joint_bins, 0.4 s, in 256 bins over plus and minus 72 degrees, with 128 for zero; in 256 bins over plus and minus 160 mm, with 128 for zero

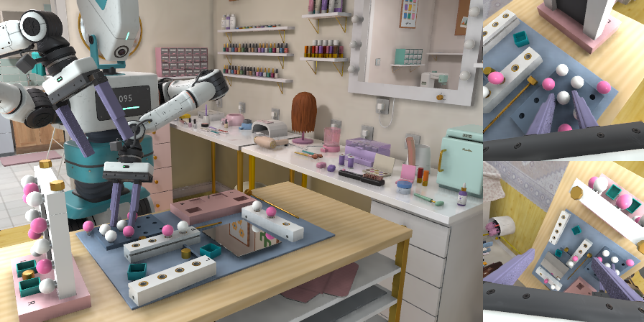R joints 143 60 -122 95 -63 79 -69, 508 -305 307, 36 25 -90, -91 -12 -39, 128. L joints 102 -6 -111 105 66 -50 68, 363 -185 40, 28 -41 -87, -82 -57 0, 38. Torso joints 363. Base. Camera 1273 -780 503, -61 74 -27, 77 64 1

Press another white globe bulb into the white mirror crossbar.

128 128 128 128 128 128 128 255 128 128 128 128 128 128 128 0 128 128 128 128
